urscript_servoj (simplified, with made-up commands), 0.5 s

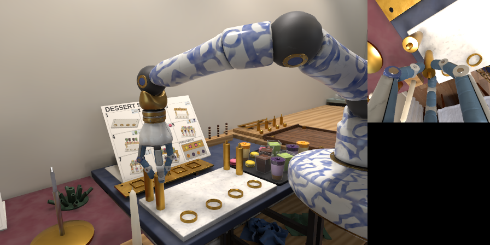R joints -88 64 -67 79 59 74 166, 394 439 117, 0 0 -100, -84 -54 0, 21, tips 0 -17 146, 17 3 146, -13 16 147. Torso joints 524. Base. Camera -152 753 399, 78 -58 -22, -61 -79 -4
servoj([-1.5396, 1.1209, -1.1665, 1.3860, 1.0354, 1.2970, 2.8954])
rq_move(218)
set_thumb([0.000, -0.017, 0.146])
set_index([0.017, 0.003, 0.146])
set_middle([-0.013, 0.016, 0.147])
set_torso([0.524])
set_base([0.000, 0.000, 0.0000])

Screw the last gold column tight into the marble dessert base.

servoj([-1.5242, 1.0824, -1.1083, 1.3862, 0.9731, 1.2596, 2.5645])
rq_move(197)
set_thumb([0.000, -0.025, 0.146])
set_index([0.022, 0.011, 0.146])
set_middle([-0.020, 0.015, 0.146])
